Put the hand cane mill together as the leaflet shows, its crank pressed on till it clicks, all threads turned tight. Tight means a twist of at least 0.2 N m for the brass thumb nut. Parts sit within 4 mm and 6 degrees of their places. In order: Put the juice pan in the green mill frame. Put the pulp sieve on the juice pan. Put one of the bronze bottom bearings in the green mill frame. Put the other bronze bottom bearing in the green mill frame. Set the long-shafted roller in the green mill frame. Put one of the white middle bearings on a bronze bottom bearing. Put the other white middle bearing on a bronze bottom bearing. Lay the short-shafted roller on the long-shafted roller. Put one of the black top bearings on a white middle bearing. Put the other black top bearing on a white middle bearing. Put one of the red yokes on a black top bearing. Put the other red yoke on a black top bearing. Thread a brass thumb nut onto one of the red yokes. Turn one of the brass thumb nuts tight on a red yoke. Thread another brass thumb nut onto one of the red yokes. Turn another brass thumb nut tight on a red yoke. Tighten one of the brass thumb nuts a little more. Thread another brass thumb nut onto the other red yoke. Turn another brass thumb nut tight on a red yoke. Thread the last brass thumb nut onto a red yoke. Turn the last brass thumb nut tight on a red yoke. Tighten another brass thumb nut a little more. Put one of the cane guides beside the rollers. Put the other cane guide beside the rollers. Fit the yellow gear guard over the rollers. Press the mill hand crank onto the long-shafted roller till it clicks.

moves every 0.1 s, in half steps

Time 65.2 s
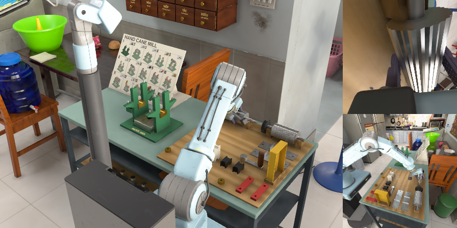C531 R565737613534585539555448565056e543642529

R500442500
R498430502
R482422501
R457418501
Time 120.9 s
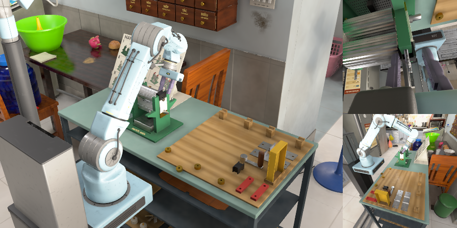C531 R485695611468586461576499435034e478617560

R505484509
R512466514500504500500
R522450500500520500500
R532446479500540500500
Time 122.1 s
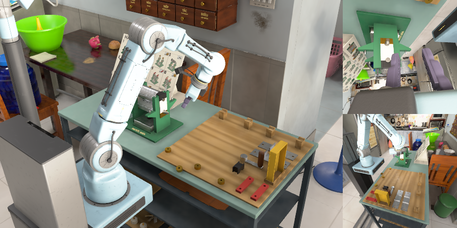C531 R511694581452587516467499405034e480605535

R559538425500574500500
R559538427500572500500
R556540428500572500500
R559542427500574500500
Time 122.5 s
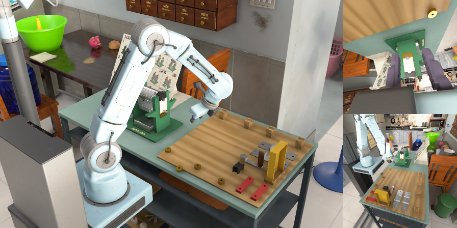C531 R524703565468586539422499437034e482603527

R559542425500574500500
R559542425498572500500
R559544425498572500500
R561544423500574498500
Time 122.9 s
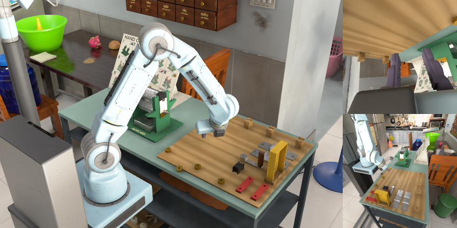C531 R537712549493587549401499488034e487605523

R559544423500574498500
R560546421500574500500e532516477
R559544423500572500500e536520480
R557542426500570500500e535520485
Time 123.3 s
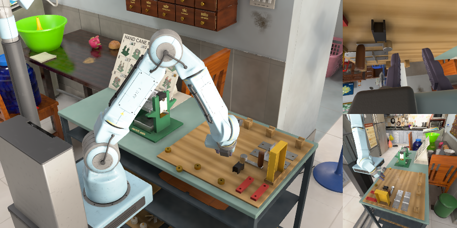C531 R549722532520587545409499542034e494609518

R547536439498558498500
R534526455498542498500
R518514477500522500500
R507504493500508500500
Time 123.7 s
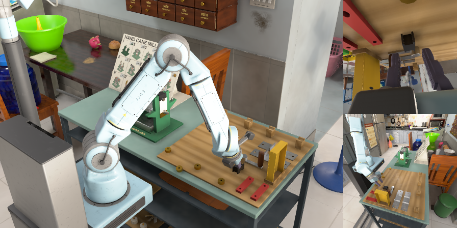C531 R555727523531587538423499564034e499612517

hold
hold
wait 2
R500500502
R499500504
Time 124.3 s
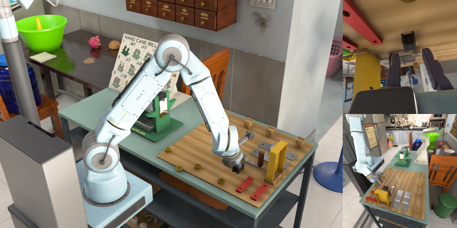C531 R555727523532587538424500565034e499612517

hold
hold
hold
R503516507
R506530513500500498500
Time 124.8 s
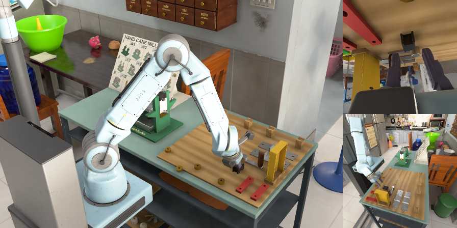C531 R555728524532587538424500565034e500613517

R510534516
R508528513
R506522513
R502516511
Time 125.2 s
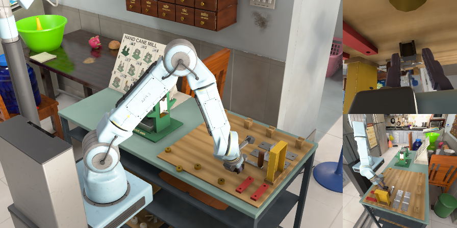C531 R557734527532587538424500565034e505617520

hold
R500502500
R500500500
hold
R500500500500500500466
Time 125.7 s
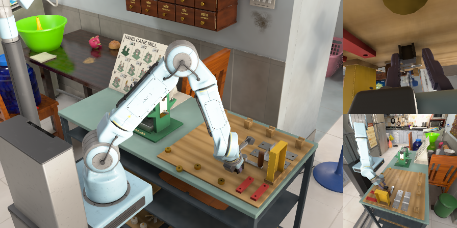C531 R557735528532587538424500565034e506618520

hold
R500500500
hold
hold
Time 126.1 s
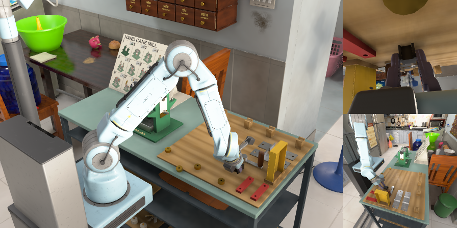C531 R557735528532587538424500565024e506618520

hold
R498498502
R492486509500494500500
R483472519502484502500
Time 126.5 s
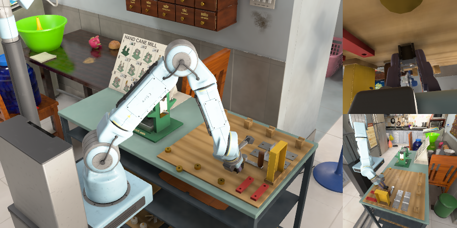C531 R557734529532587538423500563024e505617520

R463468541502468502500
R446468558501456504500
R438462569501450504500
R436456571503448505500
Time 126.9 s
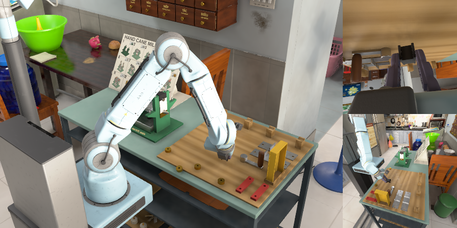C531 R546727540517587547407498538024e497611521

R436452567501448506500
R438450567501446506500
R439448565501446506500
R439448561499448506500
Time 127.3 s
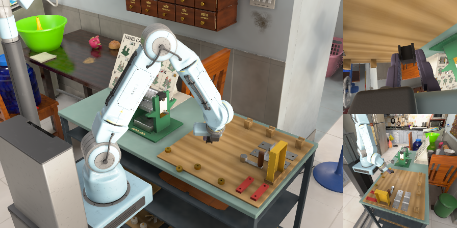C531 R533716554494587550400493499024e488606524

R439446561499446506500
R439444563499444506500
R442446559499446506500
R442446559499446504500
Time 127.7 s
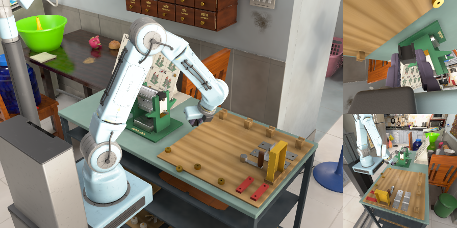C531 R520704567472586542409489460024e480602527

R442448559497446504500
R441448561497446504500
R442448559497446506500
R442448559497446506500
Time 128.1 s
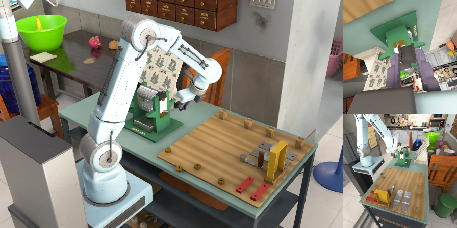C531 R507692580455586525433486427024e475601531

R442452559495446503500
R442454559496446501500
R441456561496446501500
R441458561495448503500
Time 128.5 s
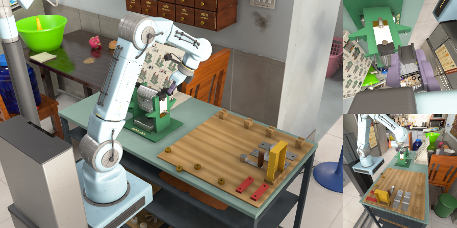C531 R495682593448586502467482407024e472602538

R439464563495448503500
R439468563496446501500
R439474563496446499500
R438480567496446499500
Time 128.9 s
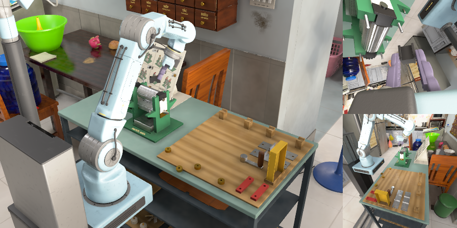C531 R482675607451585478507479403024e472607549

R438490569496448499500
R440500569494450499500
R440514567494450499500
R443528566496448499500
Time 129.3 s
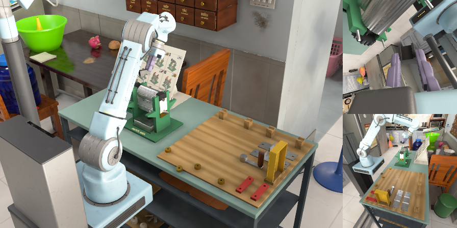C531 R470674620463584460539475411024e469616565

R448544560496448497500
R455554553496452497500
R468552537498464498500
R485544520500478498500
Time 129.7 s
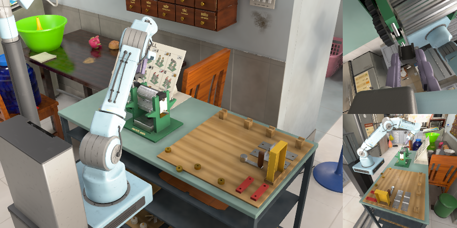C531 R459685633483583446570472434024e463628580

R495526505
R500510502500496500500
hold
hold
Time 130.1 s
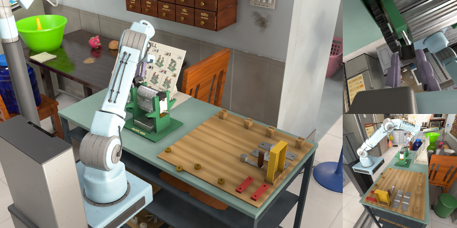C531 R459688634486583446573472438024e463630582

hold
hold
R500500498
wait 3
R500508498
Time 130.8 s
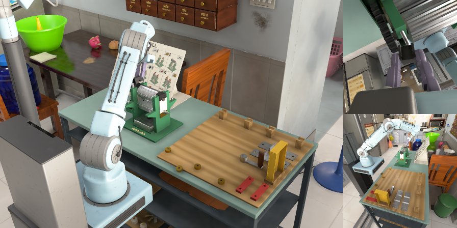C531 R459688634486583446573472438024e463630582

R500516498
R500518500502500502500
R502516500e512506500
R505510497500500500500e512504500
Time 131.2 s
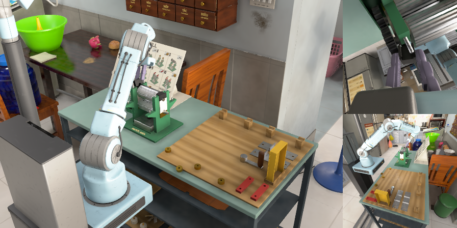C531 R459692634485583446573473437024e464630582

R505504495500500500500
R503502496503500505500
R505504497507500509500
R505508497512500514500
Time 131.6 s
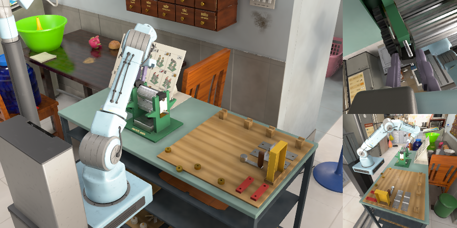C531 R459692633482584448574476437024e467630580

R505508497517500519500
R505504497519500521500
R503504496519500519500
R502504498512500512500
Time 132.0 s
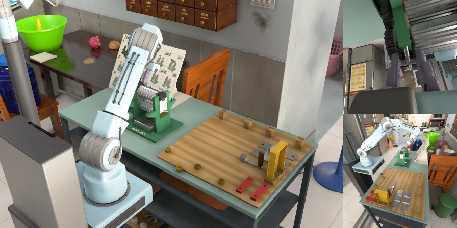C531 R460694633469586460576497435024e473627575

hold
R500500500
hold
R500500500500500500510
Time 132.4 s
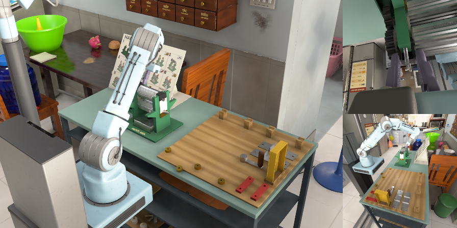C531 R460694633467586462576500435024e474626574

R500500500500500500507
hold
hold
R502496500
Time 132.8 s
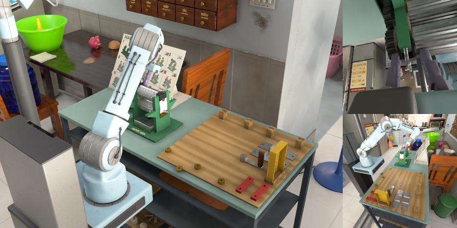C531 R460694633467586462576500435031e474626574

R507480509
R514462514
R527450498502500498500
R541446474505500497500
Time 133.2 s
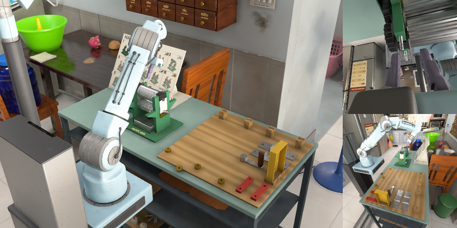C531 R464686633468587463576500435031e474626573

R556464444505500495500
R567488428505500493500
R570506420507500493500
R568512420507500493500
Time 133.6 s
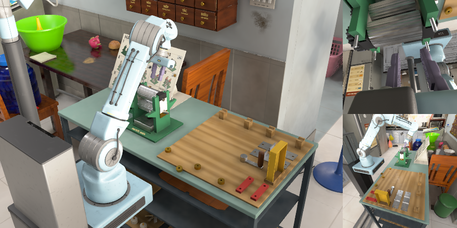C531 R478684617472590468576500435031e477615559

R568516420507500493500e517466432
R568520420507498493500
R568522420507498495500
R568524420505500495500
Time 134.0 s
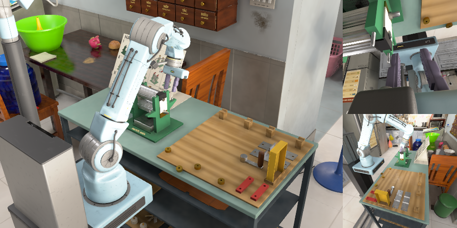C531 R493688600476593472576501435031e479608545

R568524422505500493500
R566526422507500493500
R566528422507500493500
R568528422507500493500
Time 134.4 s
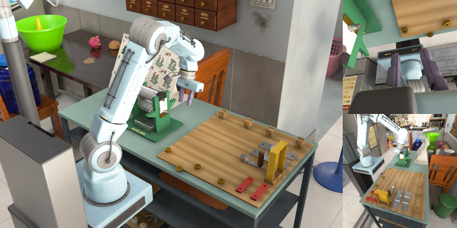C531 R508694582480595477576500435031e481605534

R565530424507500493500
R568530422508500491500
R568532422508500491500
R566532422507500493500
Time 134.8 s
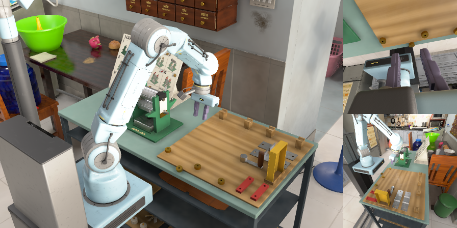C531 R522701565485597483576500435031e483604526

R566534422507500495500e529506460
R565534424507500493500e531510460
R566536422507500493500
R565536424507500493500
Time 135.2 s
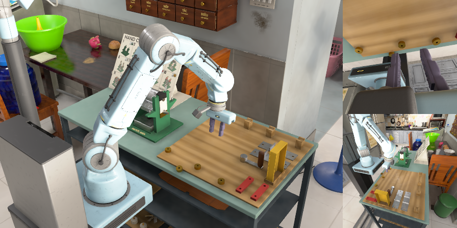C531 R534708550489599488576501435031e489606518

R565538424507500493500
R565540426507500493500
R563542425507500493500
R563544425507500493500
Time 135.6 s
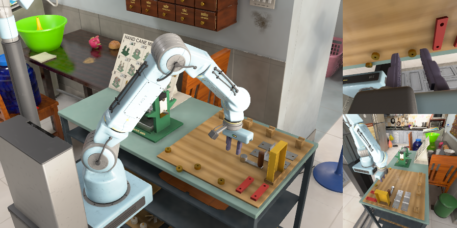C531 R548717534493600494576501436031e498610510

R560546429505500493500
R558548430505500493500
R543546448505500493500
R528540466505500495500
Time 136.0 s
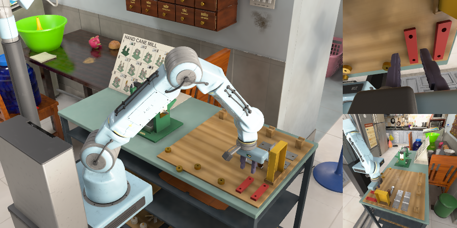C531 R560728519498600498577500436031e507618501

R514524486
R505508495
hold
hold
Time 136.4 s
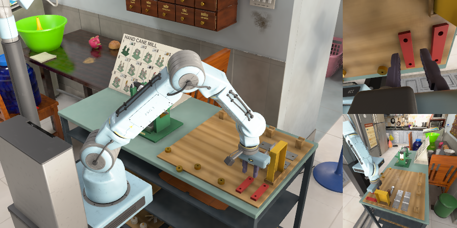C531 R561730517499600499577500436031e509620500

R500516502
R500534502500502500500
R502540500
R502534500e519520493
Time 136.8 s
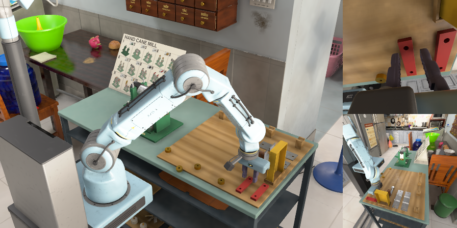C531 R562736517499600499576500435031e512623500

R502524500e513516492
R502516498e509510497
R500508498e504504501
R500502498e502500500
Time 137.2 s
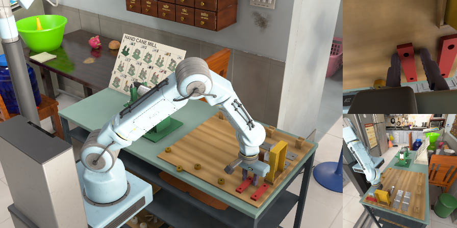C531 R562739517499600499576500435031e514625499

hold
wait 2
R500500500500500500469
hold
hold
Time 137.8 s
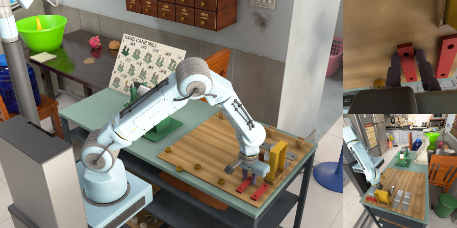C531 R562739517499600499576500435025e514625499

hold
hold
hold
R498498502
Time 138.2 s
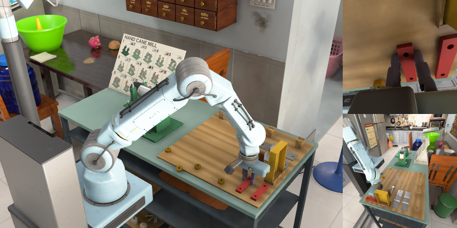C531 R562739517499600499576500435021e514625499

R492484509
R485466520
R467456539
R452454559
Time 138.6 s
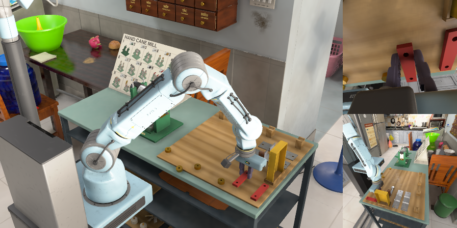C531 R558734522499600499576500435021e510620502

R444452572
R441452573
R441452573
R441452573
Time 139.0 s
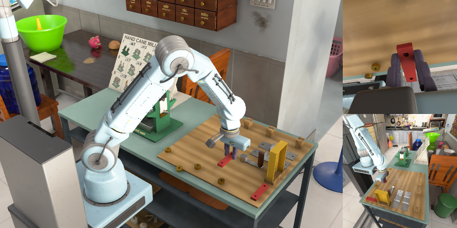C531 R546723537499600499576500435021e499611511

R441452573
R441454573
R442456572
R442456572
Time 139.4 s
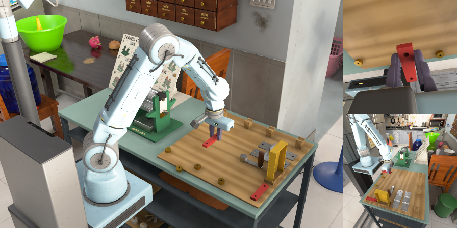C531 R533713553500600499576500435021e488605518

R441454573
R441454575
R441456573500502500500
R439456575
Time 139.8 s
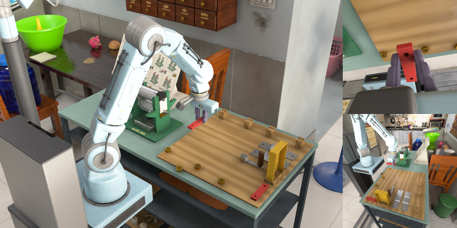C531 R521703569500600499576500435021e478600523

R439456575
R441458573e477496517
R441460573
R441460575
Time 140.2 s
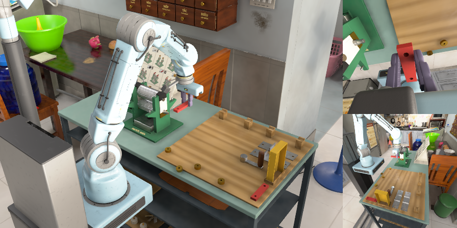C531 R508694586500600499575499434021e472599528

R439462577
R437464577
R437468577
R442474572
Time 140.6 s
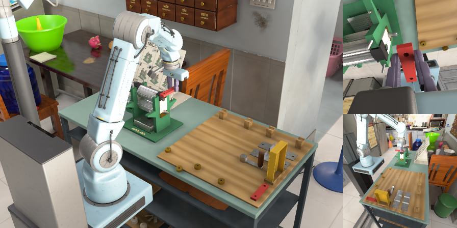C531 R494686603500600499575499434021e468600534

R452488561
R467504543
R482508523
hold
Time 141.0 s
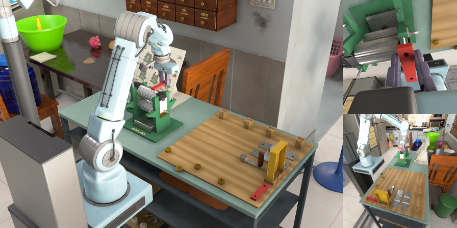C531 R487686612500600499575499434021e468602541

hold
hold
R500508500498500500500
R500516498496500499500
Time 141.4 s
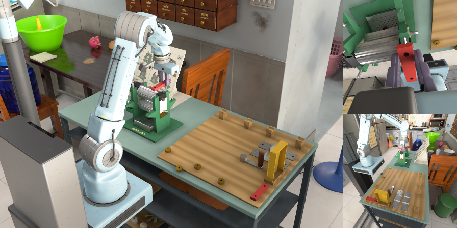C531 R487686612500600498575499434021e468602541

R500518500
R500514500
R498516498
R500520500
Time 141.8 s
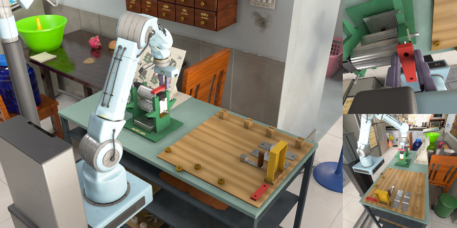C531 R487690612501600497575498434021e469603543

R500522500
R498520500
R498510500
R500502500
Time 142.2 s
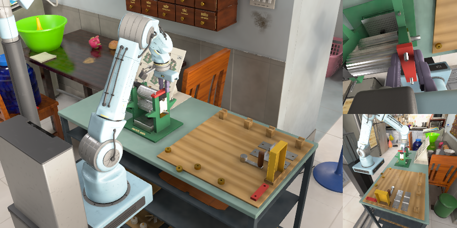C531 R486694612500600497575498434021e470604544

hold
hold
R500500500500500500510
hold
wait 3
